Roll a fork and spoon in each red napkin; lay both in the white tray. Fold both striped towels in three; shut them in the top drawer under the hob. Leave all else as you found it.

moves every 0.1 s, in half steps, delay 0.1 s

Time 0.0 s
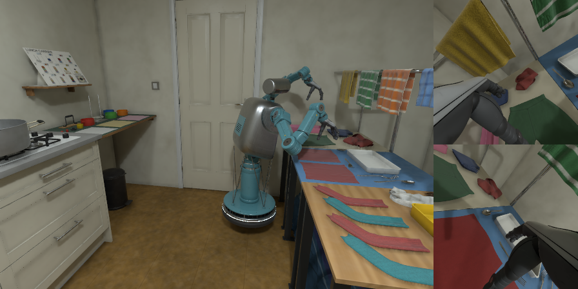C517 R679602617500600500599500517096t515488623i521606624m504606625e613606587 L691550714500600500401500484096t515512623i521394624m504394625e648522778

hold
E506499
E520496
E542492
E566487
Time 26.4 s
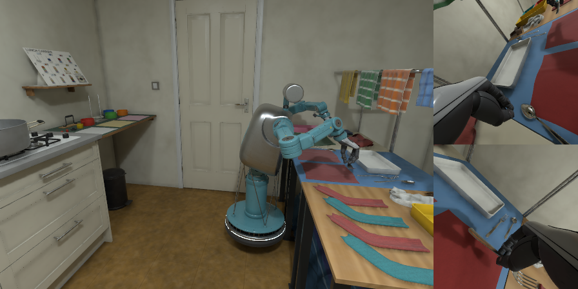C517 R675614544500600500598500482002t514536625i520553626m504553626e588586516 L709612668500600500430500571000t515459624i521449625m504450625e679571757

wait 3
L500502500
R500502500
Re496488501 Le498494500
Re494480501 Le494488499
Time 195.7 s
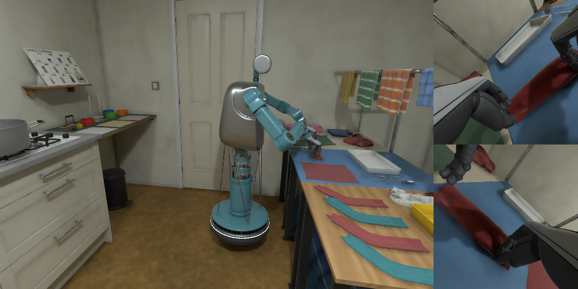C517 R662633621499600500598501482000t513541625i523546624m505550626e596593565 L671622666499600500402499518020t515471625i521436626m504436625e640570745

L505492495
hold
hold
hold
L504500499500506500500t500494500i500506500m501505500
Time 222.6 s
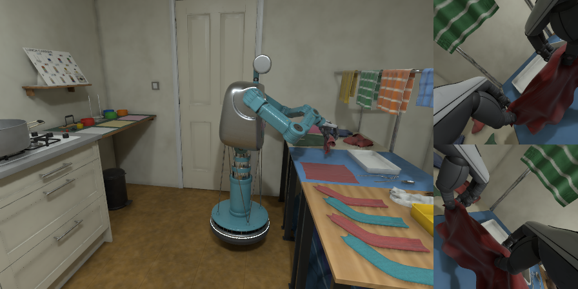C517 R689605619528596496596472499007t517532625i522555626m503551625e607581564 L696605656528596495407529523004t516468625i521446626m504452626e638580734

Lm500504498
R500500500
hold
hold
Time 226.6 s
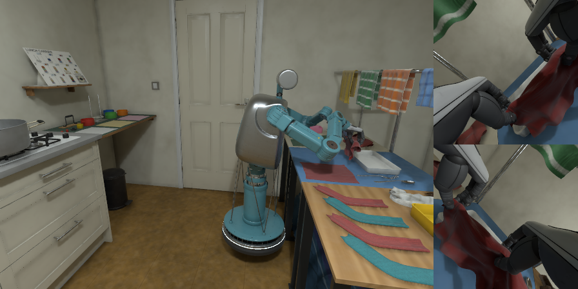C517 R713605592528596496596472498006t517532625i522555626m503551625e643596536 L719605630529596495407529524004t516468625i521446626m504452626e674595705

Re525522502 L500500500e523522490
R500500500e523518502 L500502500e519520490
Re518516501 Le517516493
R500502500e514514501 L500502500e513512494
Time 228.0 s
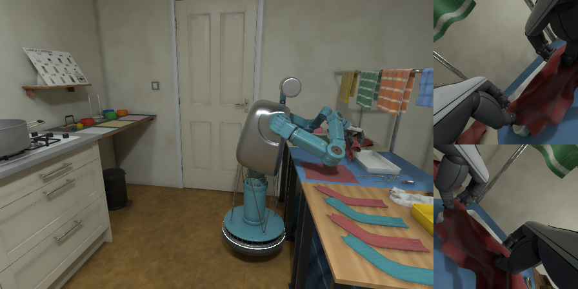C517 R713605592528596496596472498006t517532625i522555626m503551625e650603536 L719605630529596495407529523004t516468625i521446626m504452626e680602702

R537502491498498490500 L537502491498500490500
R547502489497498486500 L547502489497500486500
R554502486497500482500 L556502486497500482500
R560504485496500480500 L562504484496500480500
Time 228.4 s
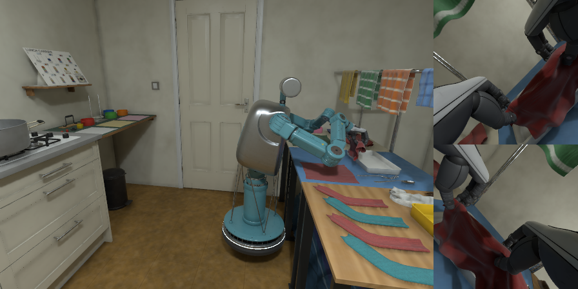C517 R720605590535593495594465499006t517532625i522555626m503551625e650603536 L727605628535593494409536523004t516468625i521446626m504452626e680603702

R565504486496500480500 L565504486496500478500
R565504486496500480500 L565504486496502478500i500506498e502502498
R565502488497500482500e505500503 L565504488497502482500t500488497i500507498m501505498e503498495
R567504488499498486500e508494509 L565504488498500488500t500487497e504496487
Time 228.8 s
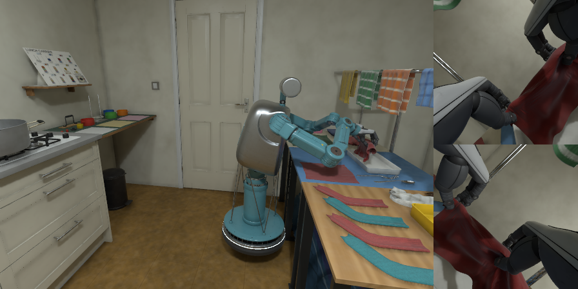C517 R734606587548588492588452500006t517532625i522555626m503551625e650605536 L741606625549587491416549522004t516468625i521446626m504452626e680603701

R567504488500498490500e511492514 L565504488496500491500t500486496i499508497m501505497e505496481
R565508488499500492500e513492518 L565506488497500492500t500484496i499509497m500506497e506494479
R565510490499500492500 L567512488499500492500t500483495i499510496e505494475
R565512490499500492500 L565514488499500492500
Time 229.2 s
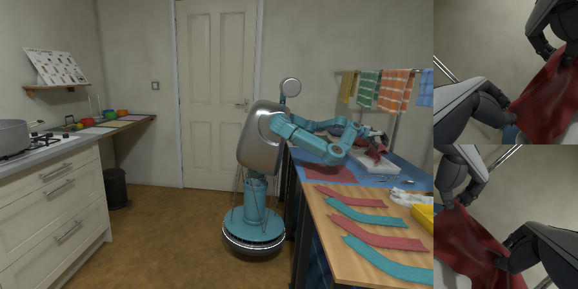C517 R748607584554584491584446500006t517532625i522555626m503551625e652603539 L755607622554583490419555521004t516468625i521446626m504452626e681602697

R557518489499500494500 L555518490499500494500t501482495i499511496
R545522492499498496500 L545524492499500496500t501482494
R530524497 L529526495
R516524497500500500500 L516524497i500511496
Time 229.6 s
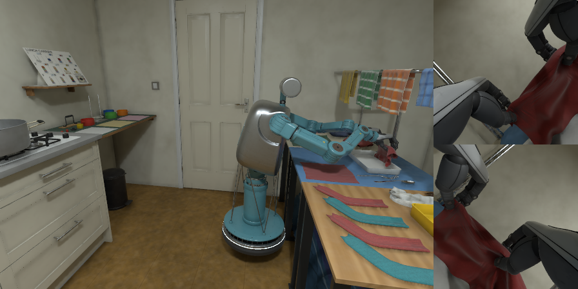C517 R761611582557581491582442501007t517532625i522555626m503551625e655602544 L767611620558581490422558521003t516467625i520446626m503452626e682602691

L506514499
R502504500
R500500500
L500500500
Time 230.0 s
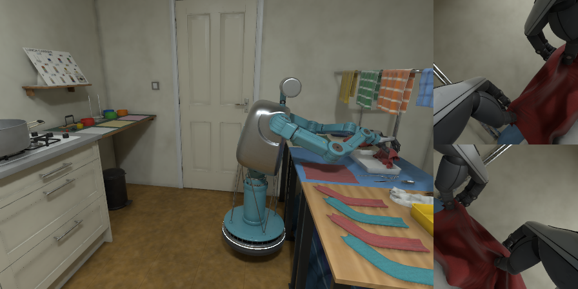C517 R763614581557581490582442501007t517532625i522555626m503551625e655603546 L770614619558581490422559521003t516467625i521446626m503452626e682602690

hold
hold
hold
R498500502
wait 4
R498502502500500502500 L496502501501502504500
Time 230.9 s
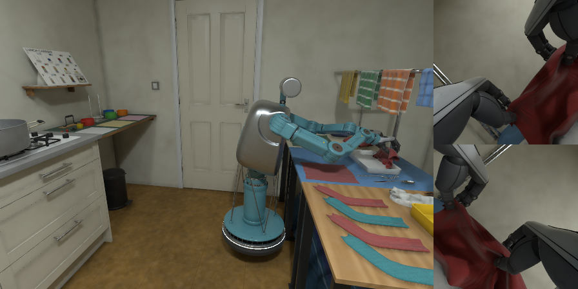C517 R763614582557581490582442501007t517531625i522555626m503551625e655603546 L770614620558581490422559521003t516467625i522446626m503452626e682602690

R494504503501500504500 L494504499
R491506504501498506500 L490506500501500506500
R488510502501498508500 L488510500501500508500
R487512505502500510500 L486512501502500510500
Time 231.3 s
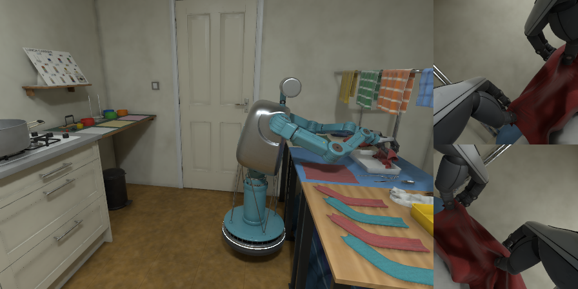C517 R761615582555583491583445501007t517531625i522555626m503551625e655603546 L768615620555583490420556521003t516467625i522446626m503452626e682602690

R485512505502500512500 L484512503502500512500
R485512505502498512500 L484512503502500512500
R487512505502498512500 L486512501502500512500
R487512505502500512500 L488512500502500512500
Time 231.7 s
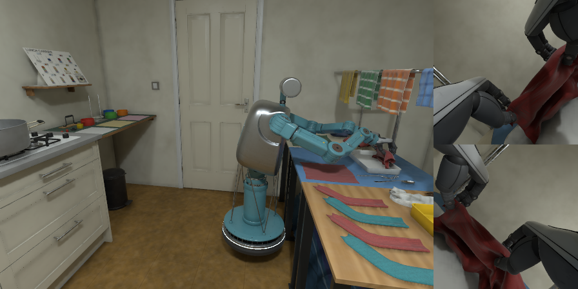C517 R758618583548587492588452500007t517531625i522555626m503551625e655603545 L765618621548587491416549522002t516467625i522446626m503452626e682603691

R489510504502500512500 L488512500502500512500
R488510502502500512500 L488512500502502512500
R490510502502500512500 L490510500502502512500
R491510504502498512500 L490510500502500512500
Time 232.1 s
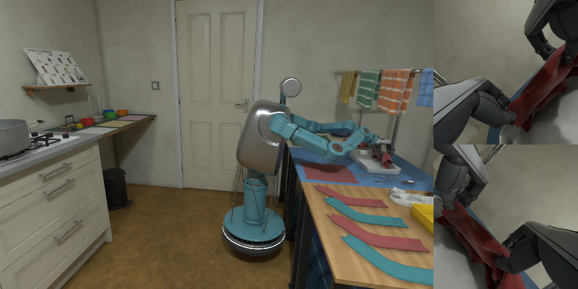C517 R755621583541591494591459499007t517531625i522555626m503551625e655603545 L762621621541591493412541523002t516467625i522446626m503452626e682602691

R491510504502498512500 L490510500502500512500e504492499
R491510504502500512500 L492510499502500510500e504490499
R492510503502500512500 L492510501502500510500
R492510503502498512500 L492510501502500512500
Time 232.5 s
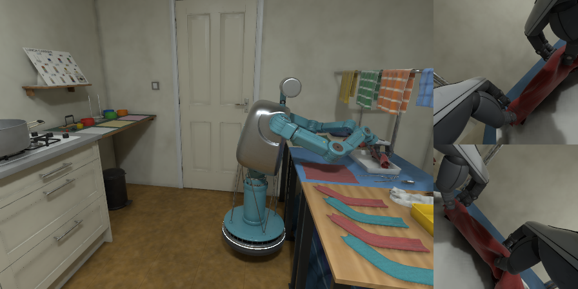C517 R753623583533594495594467498007t517531625i522555626m503551625e655602545 L760623621533594494409534523002t516467625i522446626m503452626e682601691

R492510503502498512500 L492510499502500512500
R492508503502500512500 L492510499502500512500
R492508503502500510500 L492510499500500512500
R492510503502500510500 L494510499502500512500
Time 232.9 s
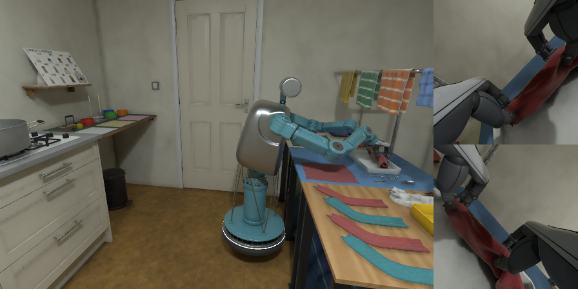C517 R751625584524597496597475498007t517531625i522555626m503551625e656601546 L758626622525597496406525524002t516467625i522446626m503452626e683600690

R494510501502500512500 L494510499502500512500
R494510501502500512500e506490501 L494510499502500512500
R494510503502498512500 L494510499502500510500
R494510501502498512500 L494510499502500510500
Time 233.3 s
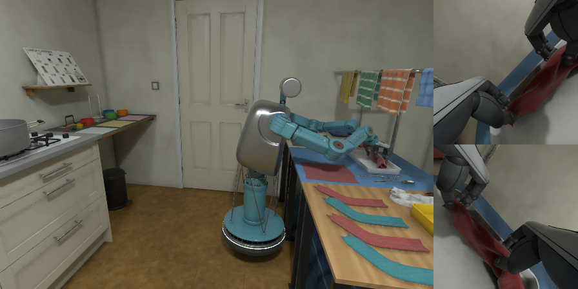C517 R749628584517599498599483498007t517532625i522555626m503552625e657600547 L756628622517599497404517524002t516467625i522446626m503452626e683599688

R494508503504500509500 L494508499502500510500
R496506503503500506500 L496506501501500508500
R498506502501500506500 L498504500
L498502498500502502500
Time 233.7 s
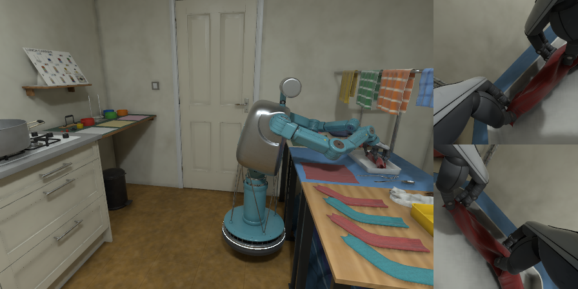C517 R748630584511599499599489498007t517532625i522555626m503552625e658599548 L755630622511599498404511524002t516467625i522446626m503452626e683599687

R498500500
hold
hold
hold
R500502500500500502500 L500502498498500502500
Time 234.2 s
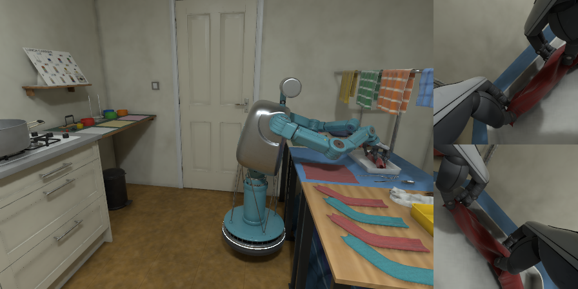C517 R748630584509600499600491497007t517532625i522555626m503552625e658599548 L755630622510599499404510525002t516467625i522446626m503452626e683599687

R498502500501500506500 L498504498499500506500
R498504502502498510500 L498504498502500510500
R498506502502498512500 L498504498502500512500
R498504500502500512500 L500506500502500512500
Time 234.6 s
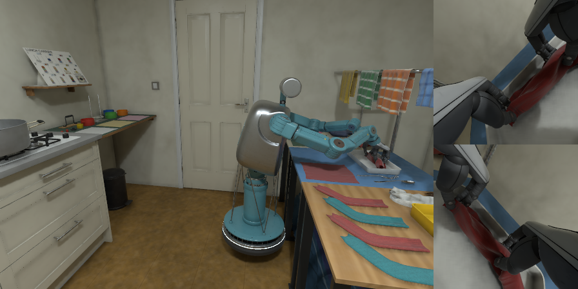C517 R748631584504600500600496498007t517532625i522555626m503552625e658598549 L754631622505600499403505524002t516467625i522446626m503452626e683598686

R500504502502500512500 L500504500503500514500
R502504500503500514500 L502504498503500514500
R502504500503500514500 L502504498503500514500t500484495i499510496
R504502501503500514500 L504502499502500512500t500483495
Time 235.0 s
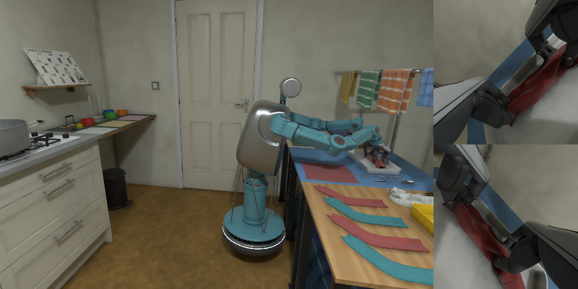C517 R747632584495600502600505497007t517532625i522555626m503552625e660595553 L754632622495600501403495524002t516467625i522446626m503452626e684595682

R506502501504500511500 L506502499502500512500
R506502501504498509500 L506502499502500510500
R504502499501498508500 L504502497501500508500
hold
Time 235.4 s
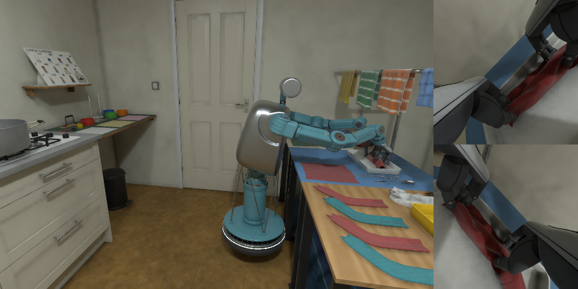C517 R748632584487599504599513498007t517532625i522555626m503552625e663591557 L755632622487599502404487524002t516467625i522446626m503452626e685592677

hold
R500500502
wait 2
R504500501t499514496i498490496m501497498 L504500499t500485495i499509497m501504497
R506500501t499507498i499498498m501503499 L508500499t500492497i499501498m501496498
R510498500t498499499i500507499m501511500 L512498498t499501499i500490501m501487501
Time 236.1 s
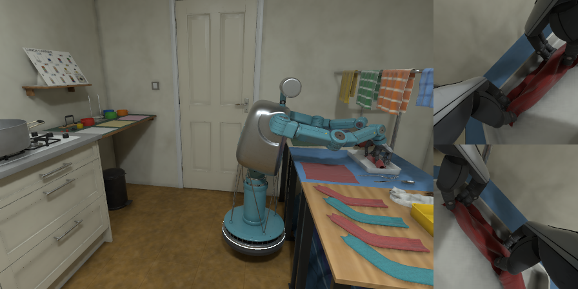C517 R748632584486599503599514498007t517532625i522555626m503552626e663590559 L755632622486599503404486524002t516467625i522446626m503452626e685591675

R514496497t498496500i500509499m500513500 L511496496t499504499i500490499m501487500
R514494497i500509499 L513494495t499506500i500491500m500486500
R513494495i500506500m500508500 L514494499m500492499
R511492496i500502500 L512492500t500502500i500499500m500494499
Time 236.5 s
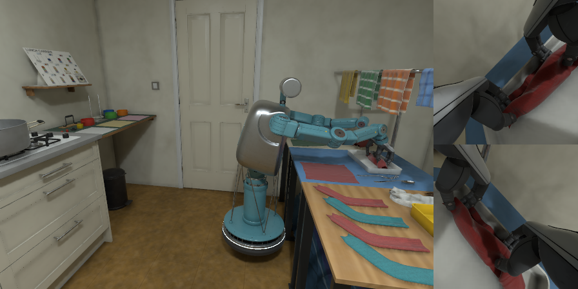C517 R751631584486599504599514498019t515529624i521564625m504562625e664587562 L757631621486599503404486524016t515469624i522437625m504440626e684588672

R510490498m500504501 L510490500
R508488499m500504501 L510488498
R508488499 L508488499m500498501
R506490497e503476508 L506490499
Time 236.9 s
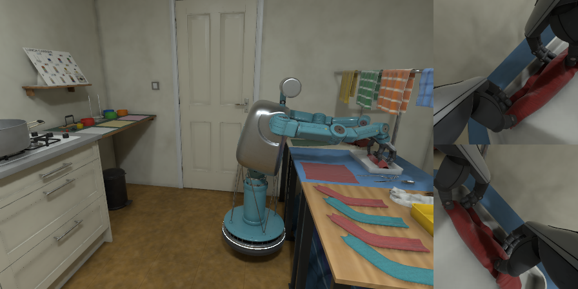C517 R753629584486599504599514498023t515528625i521566625m504566625e665583566 L760629621486599503404486524020t515471624i521436626m504435624e684584669

R504492497 L504492499
hold
Rm500498500 Lm500501500
L500500500m500502500
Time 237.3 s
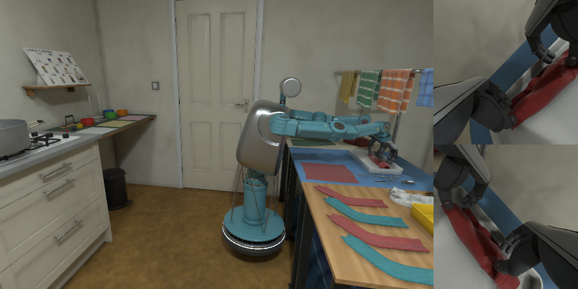C517 R754627583486599503599514498024t515528625i521566625m504568625e666579567 L760627621486599503404486524021t515471624i521436626m504433625e684582667

Rm500497500
hold
R500494500500502498500 L498494500500500498500
R496482501499502494500 L496482501499500494500e508506531
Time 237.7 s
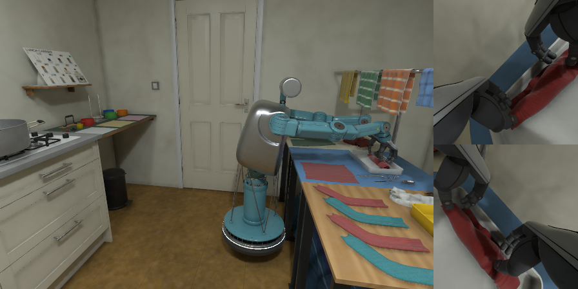C517 R754627583486599504599514498023t515528625i521566625m504565625e666579567 L760627621486599503404486524021t515471624i521436626m504435625e684582667

R490470502498500488500 L490472502498500490500
R484464503497498484500 L484464503497500484500
R480462504496500480500 L480462504496500480500
R476464504496500480500 L479464506496500480500
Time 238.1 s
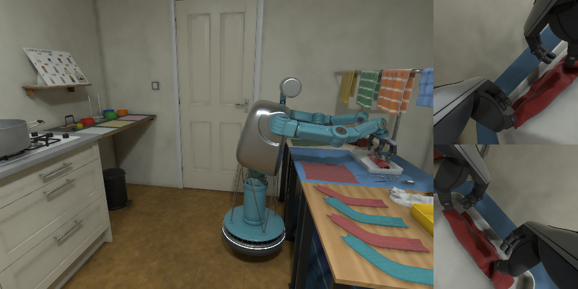C517 R752621584496600502600504498023t515528625i521566625m504565625e664584557 L758621621496600501403496524020t515471624i521436626m504435625e686585676

R476468504496500480500e482512448 L476470504496500480500
R476472504496500480500 L474472505496500480500
R475476507496500480500 L474476505496500480500
R473480507498500480500 L474480505496500480500
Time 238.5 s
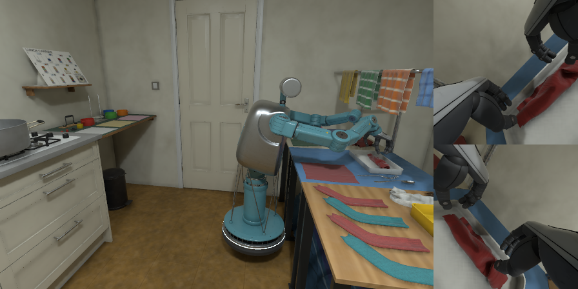C517 R747614585511599499599489497023t515528625i521566625m504565625e660587546 L754614622511599498404511524020t515471624i521436626m504435625e686589687

R474488505499500482500 L476486502497500482500
R478492504497498486500 L480492504497500486500
R486496503499498492500 L486498503499500492500
hold
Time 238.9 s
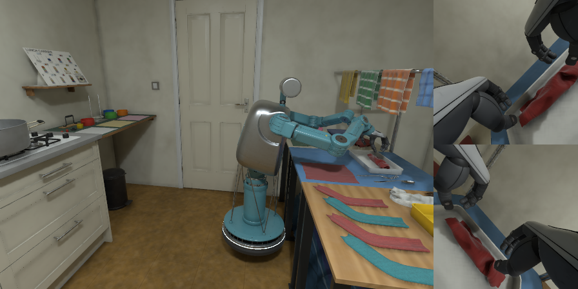C517 R743612586523597497597477498023t515528625i521566625m504565625e657591539 L750612623523597496406523524020t515471624i521436626m504435625e685593694

R500500500
hold
hold
R496500501498496502500t500502500i500499500m500499500 L493498505
R494500501498488502500t501504499 L485496509
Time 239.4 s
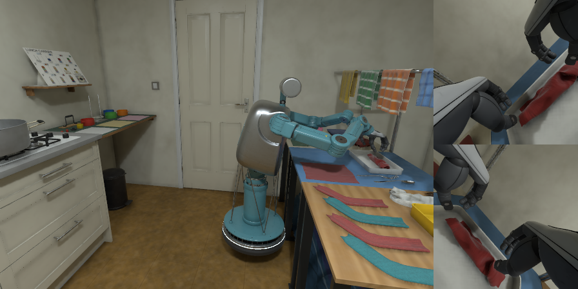C517 R742612586523597497597476498023t515528625i521566625m504565625e656591539 L749612623524597496406524524020t515471624i521436626m504435625e685594694

R490500502499480504500t501508498i500497499m500498499 L477494517
R485500505499474506500t500501500i500501500m500499500 L469492520
R481500506499470508500t500498500i500500501m500501500 L464490525498500500500
R481500508499468508500i500500501m500501500 L460490528
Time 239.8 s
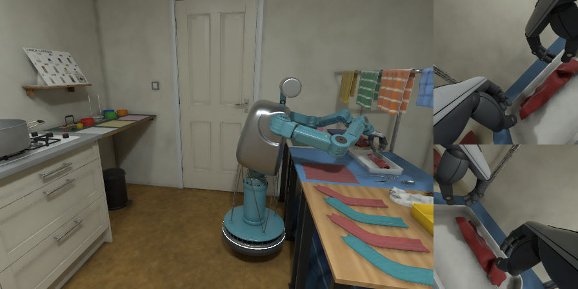C517 R740612586521598499597480511016t516533623i521564624m504564625e655591536 L745611626524597496406524524020t515471624i521436626m504435625e684595698

R481498508499466508500 L461492530
R481498508499466508500 L461494532
R481500508499466508500 L459494532500502500500
R483500507499466508500t500500501 L459496532e489498541
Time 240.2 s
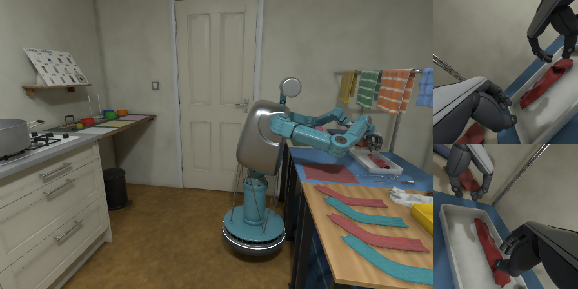C517 R736611588515599503593485535020t515530624i521564626m504564625e654590534 L736609632524597495406524523020t515471624i521436626m504435625e682596706

R483500507499464508500 L461496534
R483500509499464508500 L463496533498500502500
R481502510497466507500 L461500534
R482504512496466503500 L464502535
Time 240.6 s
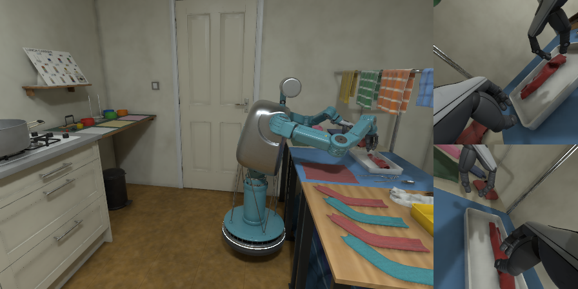C517 R732612590508600505581491558020t515529625i521564625m504564625e654589533 L728608639524597494406525524020t515471624i521436626m504435625e679597714

R484506511496464503500 L464502537
R484508511496464503500 L464502537
R484508513496464503500 L466504537
R484510513496466503500e508492513 L466504537
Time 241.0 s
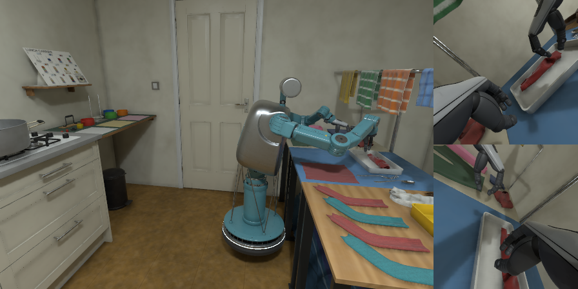C517 R728613592504600504564494577020t515530625i521564625m504564625e655589535 L720608647524597494406524524020t515471624i521436626m504435625e675598723

R484510515496466503500 L466506539
R484510515496466503500 L468504538
R486510513496468503500 L470506536
R490510510496472503500 L473506531
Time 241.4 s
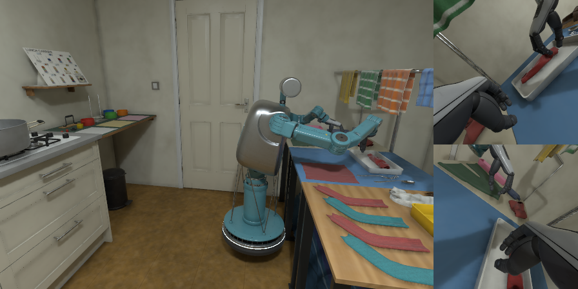C517 R724615595502600502542497591020t515530625i521564625m504564625e657588538 L713609655524597494406524524020t515471624i521436626m504435625e670597731

R492508510496478503500 L480506526
R493506507498484500500 L487504519
R496504503498490500500 L494502509
hold
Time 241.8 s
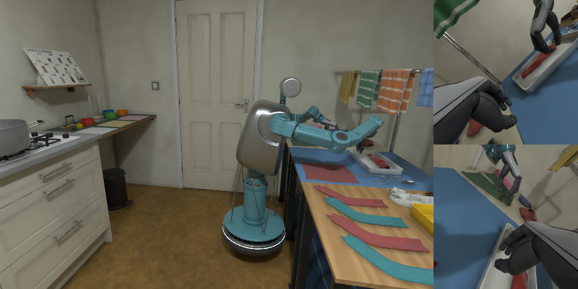C517 R722616597500600500526500596020t515530625i521564625m504564625e659588542 L708610661523597494406524524020t515471624i521436626m504435625e665597738

R500500502500500500500
hold
R500500500
B500497500
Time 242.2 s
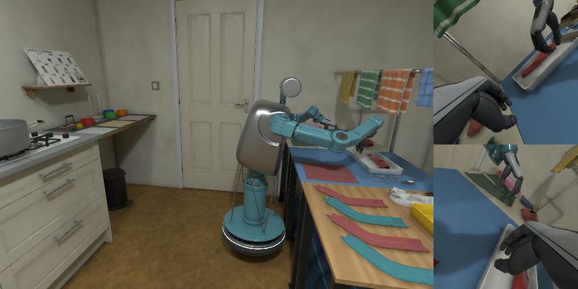C517 R722617597500600500525500597020t515530625i521564625m504564625e659588542 L708610661523597494406524524020t515471624i521436626m504435625e664597738

B500487500
B500473500
B501459500
B502449500
